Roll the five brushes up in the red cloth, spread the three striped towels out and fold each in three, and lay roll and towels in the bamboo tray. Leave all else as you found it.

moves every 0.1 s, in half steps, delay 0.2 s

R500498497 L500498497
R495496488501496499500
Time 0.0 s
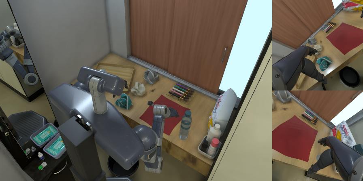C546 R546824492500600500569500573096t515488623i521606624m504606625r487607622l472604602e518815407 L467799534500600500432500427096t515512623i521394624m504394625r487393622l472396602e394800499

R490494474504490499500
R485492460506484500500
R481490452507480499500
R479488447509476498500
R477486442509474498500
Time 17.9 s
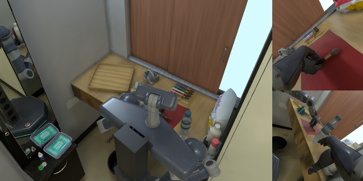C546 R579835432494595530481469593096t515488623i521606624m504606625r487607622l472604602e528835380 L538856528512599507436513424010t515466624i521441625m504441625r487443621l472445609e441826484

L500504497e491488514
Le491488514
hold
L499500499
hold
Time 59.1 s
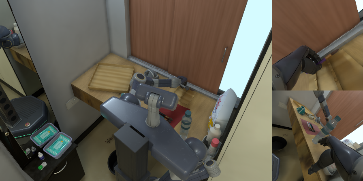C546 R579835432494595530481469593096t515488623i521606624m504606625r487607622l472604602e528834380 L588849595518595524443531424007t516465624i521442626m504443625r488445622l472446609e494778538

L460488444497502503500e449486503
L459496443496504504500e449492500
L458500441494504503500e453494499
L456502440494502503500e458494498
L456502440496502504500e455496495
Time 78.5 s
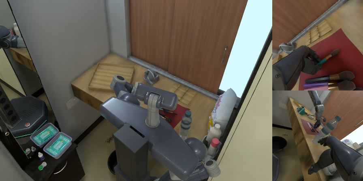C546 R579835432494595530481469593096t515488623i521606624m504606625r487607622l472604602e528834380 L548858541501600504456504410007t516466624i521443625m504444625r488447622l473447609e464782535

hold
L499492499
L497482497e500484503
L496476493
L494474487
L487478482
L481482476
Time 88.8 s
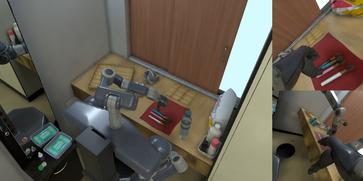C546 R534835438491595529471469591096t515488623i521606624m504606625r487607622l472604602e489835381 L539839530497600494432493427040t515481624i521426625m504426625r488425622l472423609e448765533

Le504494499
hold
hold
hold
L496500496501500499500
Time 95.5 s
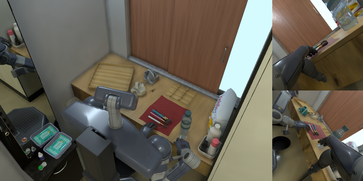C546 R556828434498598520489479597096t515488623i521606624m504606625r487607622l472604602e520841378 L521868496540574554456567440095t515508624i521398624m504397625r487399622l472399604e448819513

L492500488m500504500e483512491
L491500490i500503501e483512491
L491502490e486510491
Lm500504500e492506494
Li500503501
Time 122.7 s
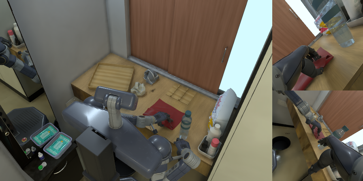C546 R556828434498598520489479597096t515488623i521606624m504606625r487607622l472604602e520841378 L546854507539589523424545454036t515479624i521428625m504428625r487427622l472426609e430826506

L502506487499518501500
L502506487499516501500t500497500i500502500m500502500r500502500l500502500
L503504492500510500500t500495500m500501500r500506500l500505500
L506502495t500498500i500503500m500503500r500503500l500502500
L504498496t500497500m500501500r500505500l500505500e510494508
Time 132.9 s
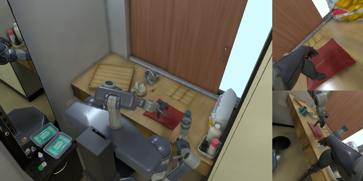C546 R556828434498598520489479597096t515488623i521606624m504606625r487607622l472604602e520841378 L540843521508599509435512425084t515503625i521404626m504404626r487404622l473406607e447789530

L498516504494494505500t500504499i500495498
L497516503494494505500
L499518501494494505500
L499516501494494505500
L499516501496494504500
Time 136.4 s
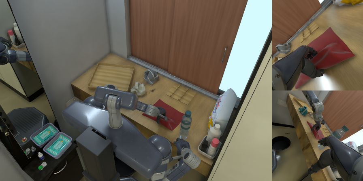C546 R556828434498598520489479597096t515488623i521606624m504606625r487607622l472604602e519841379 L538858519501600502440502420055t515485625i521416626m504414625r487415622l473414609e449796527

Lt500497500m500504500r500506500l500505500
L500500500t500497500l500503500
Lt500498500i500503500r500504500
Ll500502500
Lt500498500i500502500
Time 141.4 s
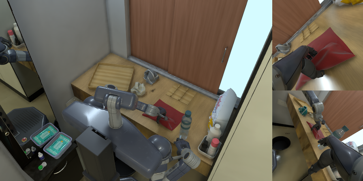C546 R556828434498598520489479597096t515488623i521606624m504606625r487607622l472604602e519841379 L538858519501600502440502420055t515488625i521419625m504419625r487423621l473422609e449796527

Lt500490499i500505500m500502500
L496498496t501484498i500508499m500503499
Lt501484498m500504499
L497500497t501484498i500509499r500503500l500501500
L496500498t500485498i500509500m500504500l500502500
L494500497t500491499i500508500m500505500r500505500l500505500
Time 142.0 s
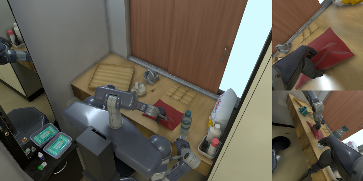C546 R556828434498598520489479597096t515488623i521606624m504606625r487607622l472604602e519841379 L538858519501600502440502420041t516479624i521423625m504422625r487423621l473422609e449796527

L496500496t500491498i500509499
Lt500491498i500510498m500505499r500504500l500504500
L496502496t500490498i500510499r500503500l500503500
hold
L497504497497502500500i500509499m500503500
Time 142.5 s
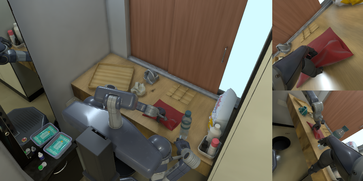C546 R556828434498598520489479597096t515488623i521606624m504606625r487607622l472604602e519841379 L537858518501600502441502420035t516475623i521424625m504426625r487429621l473427609e449796527

Lt500490498m500504500r500502500l500501500
Ll500501500
Lt500494499i500507499m500502500
Lt500496500i500505500l500501500
hold
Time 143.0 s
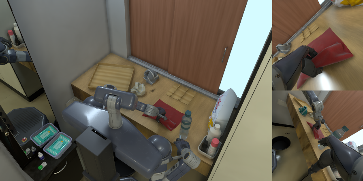C546 R556828434498598521489479597096t515488623i521606624m504606625r487607622l472604602e520841379 L537857518502600501440502420033t516475624i521426625m504428625r487432621l472430609e448796528

Lt500497500r500501500l500501500
Lt500498499l500501500
Li500504499r500502500
Lt500498499l500501500
Lt500498500i500503500
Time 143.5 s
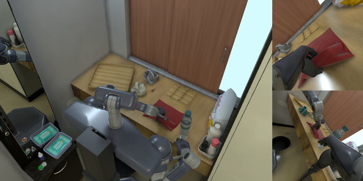C546 R556828434498598520489479597096t515488623i521606624m504606625r487607622l472604602e520841379 L537857518501600501440502420035t516477624i521426626m504428625r487432621l472431609e448796528

Lt500495500i500504500
Lt500492499i500506499m500502500
hold
Lt500494499i500504499m500501500
Lt500496500
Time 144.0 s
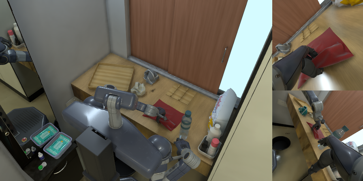C546 R556828434498598520489479597096t515488623i521606624m504606625r487607622l472604602e520841379 L537857518501600501440502420036t516478624i521427625m504429625r487433621l472432609e448796527

Li500503500
Lt500497500
hold
Lt500497499i500502500
L499502499496500504500t500492499i500505500e506492503
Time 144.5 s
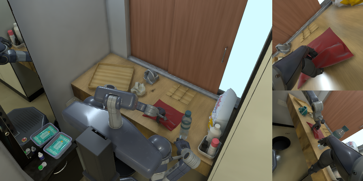C546 R556828434498598520489479597096t515488623i521606624m504606625r487607622l472604602e520841379 L537857518501600501440502420036t516479625i521427625m504429625r487433621l472432609e448796527

L500500497487500512500t500487498i500507499m500502500e514486504
L500498497481500515500t500484496i500509498m500504499
L500496497479500516500t500484496i500510498l500501500
L499496499479500516500t501487497i500508498
L499498499479500516500t500495499i500505499m500501500r500501500
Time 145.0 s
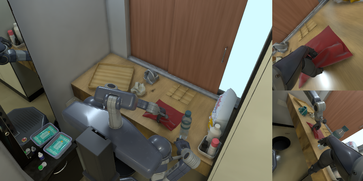C546 R556828434498598521489479597096t515488623i521606624m504606625r487607622l472604602e520841378 L537857517493599491440489421032t515476624i521428625m504430625r487433621l472432609e451793528

L499500499479500516500
L499498499478500514500i500503500r500501500
L499494499478500514500m500501500l500501500e520490498
L500494500479500516500t500499500r500501500
L501494501481500515500t500500501
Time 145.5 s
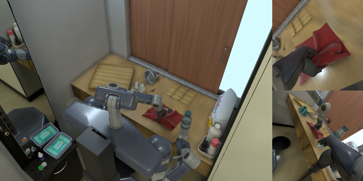C546 R556828434498598520489479597096t515488623i521606624m504606625r487607622l472604602e520841378 L536856517480594474443467425024t515470623i521432625m504431625r487434621l472432609e454793527

L500496500481500515500t500501501r500502500l500501500
L500496500481500515500
L500496500479498516500t500501500r500502500l500502500
L500496503479500516500
L500498503481500515500t500501500
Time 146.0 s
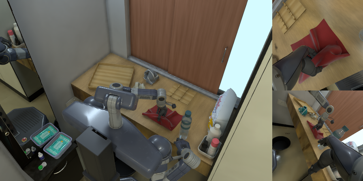C546 R556828434498598520489479597096t515488623i521606624m504606625r487607622l472604602e520841378 L536854516465582455451443434024t515471624i521433625m504432625r487436621l472434609e463791525

L500498500481500515500i500499500
L500498500481500515500
L501498501481500515500
L500498503481500515500
L499498501485500511500t500501501
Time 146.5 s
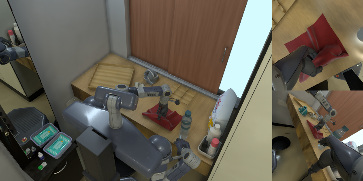C546 R556828434498598520489479597096t515488623i521606624m504606625r487607622l472604602e520841378 L536854516455567441460426446025t515472624i521433625m504432625r487437621l472435609e471790522

hold
Lt500501500
L496500498m500500501
hold
hold
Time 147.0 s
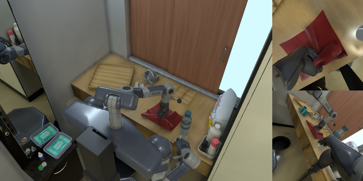C546 R556828434498598520489479597096t515488623i521606624m504606625r487607622l472604602e520841378 L536853517450557435466418454026t515474624i521432625m504432625r487437621l472435609e477790518

Lt500499500
hold
hold
hold
hold
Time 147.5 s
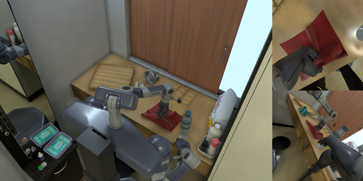C546 R556828434498598520489479597096t515488623i521606624m504606625r487607622l472604602e520841378 L536853517451557435466418454026t515473624i521432625m504433625r487437621l472435609e477790518

hold
hold
hold
hold
L497498497
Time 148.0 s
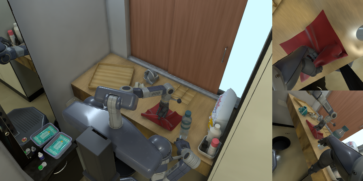C546 R556828434498598520489479597096t515488623i521606624m504606625r487607622l472604602e520841378 L536853517451557435466418454026t515473624i521432625m504433625r487437621l472435609e477790518

hold
hold
hold
hold
hold
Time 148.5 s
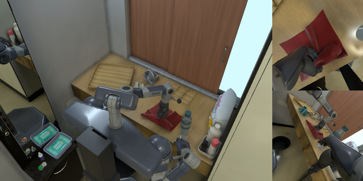C546 R556828434498598520489479597096t515488623i521606624m504606625r487607622l472604602e520841378 L536853516451557435466418454026t515473624i521432625m504433625r487437621l472435609e477790518

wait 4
L499502501501500499500i500500501
L501502504504500496500t500501500m500499500r500498500l500498500
L503500506509500492500t500502500i500499500m500498500r500495500l500495500
L503500506515500489500t500504500i500497500m500497500r500492500l501492500e478492517
L501498504516500488500m500497500
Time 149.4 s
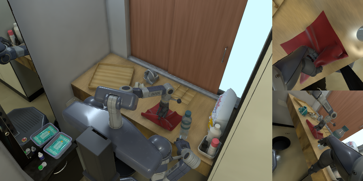C546 R556828434498598520489479597096t515488623i521606624m504606625r487607622l472604602e520841378 L537853517452561437463421451026t515474624i521432626m504432625r487435621l472433609e476790519

L503498506518500487500t500503500i500497500m500495500r500495500l500495500
L503498506519500485500
L503498506519500485500t500502500i500498500r500498500l500498500
L503498506518500487500
L504498504515500487500t500503500i500498500m500498500r500498500l500497500
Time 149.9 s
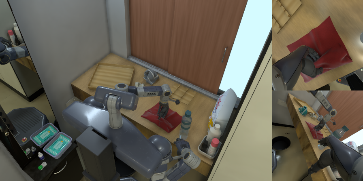C546 R556828434498598520489479597096t515488623i521606624m504606625r487607622l472604602e520841378 L538854520461577449454436438035t515478624i521428625m504427625r487428621l472426609e468789524

L504500504515500487500
L503500506518500487500t500503500i500497500m500497500r500497500l500497500
L503498506518500487500
L503498506518500487500t501504500i500497500m500497500r500497500l500497500
L505498506518500487500
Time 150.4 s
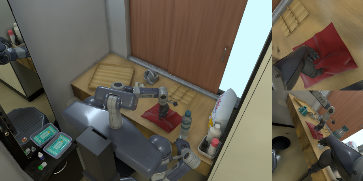C546 R556828434498598520489479597096t515488623i521606624m504606625r487607622l472604602e520841378 L540854522471588462447453430041t514481624i521425625m504424625r487424622l472422609e462789526

L505498509516500488500t500504500i500497500m500497500r500496500l500496500
L505498509516500488500e488494505
L504498507515500489500t500503500i500496500m500497500r500496500l500497500
L504498507515500489500t500503500m500497500l500498500
L504498507513500491500
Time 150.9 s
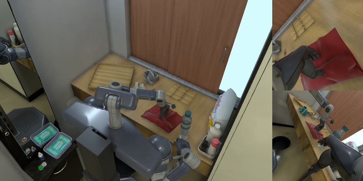C546 R556828434498598520489479597096t515488623i521606624m504606625r487607622l472604602e519841379 L542854525482596477443471424050t515486624i521421625m504421625r487420622l472418609e458789528

hold
L501498501
hold
L499498499
L497494497501500499500
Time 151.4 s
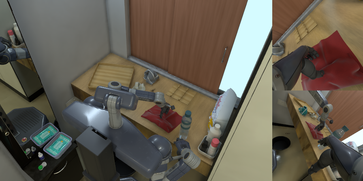C546 R556828434498598520489479597096t515488623i521606624m504606625r487607622l472604602e519841379 L544854527486597482442477422054t515488624i521419625m504419625r487418622l472417609e457789528

L493478493507500493500
L488460487512500489500
L483456481513500488500e478480512
L480462478513500488500
L477474475518500487500
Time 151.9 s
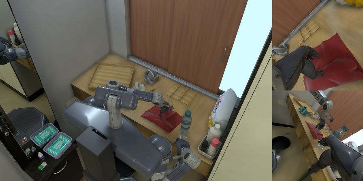C546 R556828434498598520489479597096t515488623i521606624m504606625r487607622l472604602e520841378 L542847524493599490440488421054t515488624i521419625m504418625r487418622l472417609e453786530

L473484470522500486500
L469492463523500484500
L467496460524500481500
L467498460524500481500e490514498
L467500460522500483500e499512496
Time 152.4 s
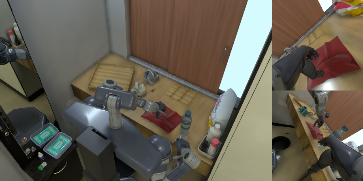C546 R556828434498598520489479597096t515488623i521606624m504606625r487607622l472604602e520841378 L536843517506599508440510420054t515488624i521419625m504418625r487418622l472417609e449787530

L468500462523500484500e505518493
L468500462525500483500e510522491
L468500459524500481500e518522490
L469498463521500484500
L481498479513500491500
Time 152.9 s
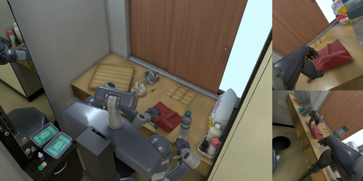C546 R556828434498598520489479597096t515488623i521606624m504606625r487607622l472604602e520841378 L528843508523592530445538426054t515488624i521419625m504418625r487418622l472417609e448792529

L495500491
hold
hold
hold
hold
Lt505498501i500496500
